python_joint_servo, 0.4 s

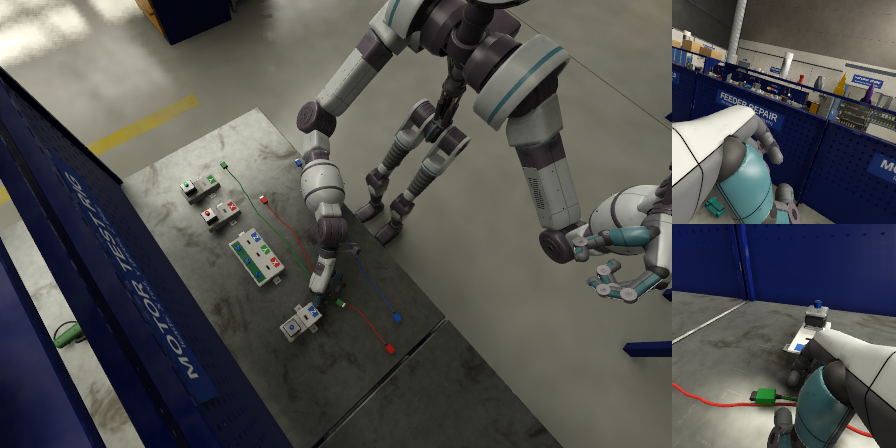R joints 58 9 -65 83 24 -50 71, 709 268 862, -5 54 -84, 99 12 2, 18, tips 24 32 133, 25 86 135, 9 54 93. L joints 18 53 64 132 70 -93 62, 420 563 1437, 70 -43 -58, -66 -70 -28, 17, tips 24 -32 133, 26 -85 135, 9 -55 93. Torso joints 538. Base. Camera 887 359 1969, -30 -25 -92, -77 64 8
right.servo_j([1.009, 0.160, -1.137, 1.447, 0.425, -0.877, 1.238])
right.gripper.move(0.018)
right.move_thumb(0.024, 0.032, 0.133)
right.move_index(0.025, 0.086, 0.135)
right.move_middle(0.009, 0.054, 0.093)
left.servo_j([0.321, 0.925, 1.121, 2.306, 1.230, -1.630, 1.090])
left.gripper.move(0.017)
left.move_thumb(0.024, -0.032, 0.133)
left.move_index(0.026, -0.085, 0.135)
left.move_middle(0.009, -0.055, 0.093)
torso.move(0.538)
base.move(0.000, 0.000, 0.000)

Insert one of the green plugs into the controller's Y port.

right.servo_j([1.021, 0.159, -1.134, 1.436, 0.464, -0.884, 1.221])
right.gripper.move(0.019)
right.move_index(0.025, 0.088, 0.135)
left.servo_j([0.322, 0.926, 1.119, 2.304, 1.229, -1.628, 1.091])
left.move_thumb(0.024, -0.031, 0.134)
left.move_index(0.025, -0.084, 0.135)
left.move_middle(0.009, -0.054, 0.093)
